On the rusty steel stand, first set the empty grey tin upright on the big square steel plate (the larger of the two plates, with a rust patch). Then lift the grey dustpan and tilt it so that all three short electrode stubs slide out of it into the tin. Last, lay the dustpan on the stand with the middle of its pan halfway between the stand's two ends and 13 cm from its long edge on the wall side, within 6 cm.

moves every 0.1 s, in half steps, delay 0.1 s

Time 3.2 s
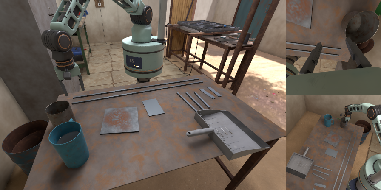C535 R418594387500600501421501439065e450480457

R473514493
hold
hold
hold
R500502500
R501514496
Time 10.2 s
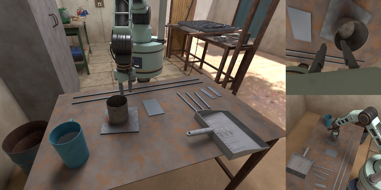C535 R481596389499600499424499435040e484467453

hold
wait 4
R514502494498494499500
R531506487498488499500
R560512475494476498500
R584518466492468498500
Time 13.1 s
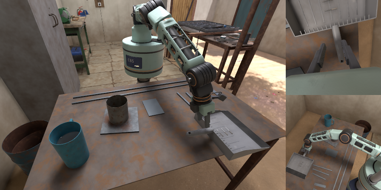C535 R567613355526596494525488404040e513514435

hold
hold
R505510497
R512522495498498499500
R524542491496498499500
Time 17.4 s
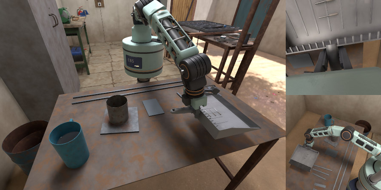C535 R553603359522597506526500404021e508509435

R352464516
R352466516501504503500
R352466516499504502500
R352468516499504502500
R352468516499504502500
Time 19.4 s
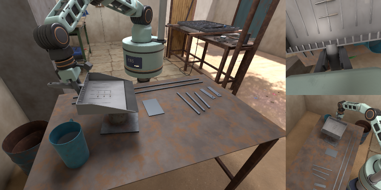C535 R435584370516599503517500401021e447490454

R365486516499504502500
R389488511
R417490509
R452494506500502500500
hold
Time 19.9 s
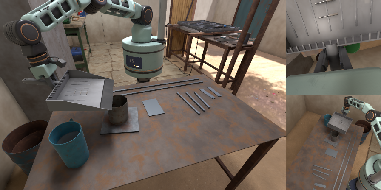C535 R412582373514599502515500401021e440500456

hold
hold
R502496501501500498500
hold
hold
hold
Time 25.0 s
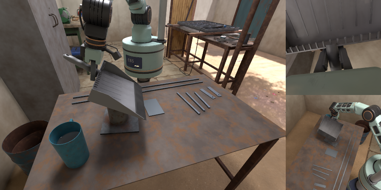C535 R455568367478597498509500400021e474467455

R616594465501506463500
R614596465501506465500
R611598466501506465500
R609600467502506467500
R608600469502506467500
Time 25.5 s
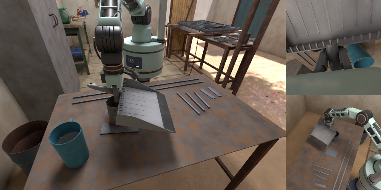C535 R478587360502600499505499400021e473484445

R604602470501504469500
R597604472499504470500
R588606475500504475500
R569608480498504479500
R555608486499502483500
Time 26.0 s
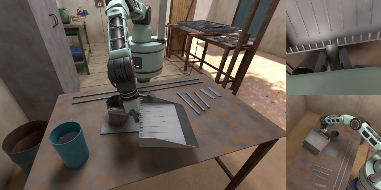C535 R497608354521598500501500400021e476504438

R534604492499502489500
R520594496
R509574499
R504552501499500497500
R502528501
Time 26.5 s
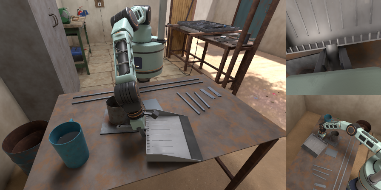C535 R503628352526597500500500400021e480524435

hold
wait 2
R499498502501500498500
hold
hold
R500500500
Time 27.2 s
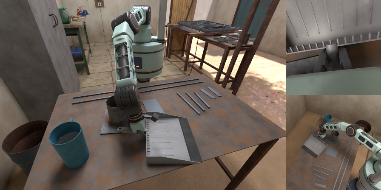C535 R503631352527596499500499400021e480527435

R502504501500500500519
hold
hold
hold
hold
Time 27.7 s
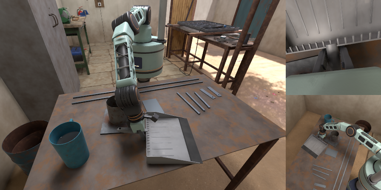C535 R503631352526597499500499400034e480528435

hold
R500496500
R497482501
R496462501
R489428501
R485398500500500500514
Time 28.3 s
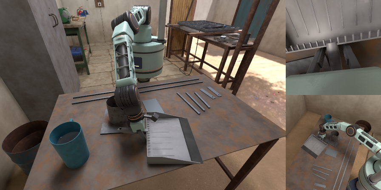C535 R503629352527596499500499400041e480526435

R483378501
R483374501500500500520
R485392501
R489418501
R493450502
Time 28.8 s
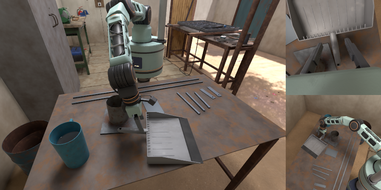C535 R500608352526596499500499400061e476509437

hold
hold
hold
hold
R500498500
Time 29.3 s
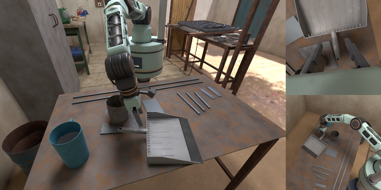C535 R499602352527596499500499400061e475505438

hold
hold
hold
hold
hold
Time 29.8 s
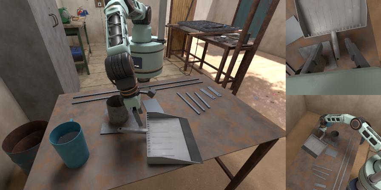C535 R499602352527596499500499400061e475505438

done
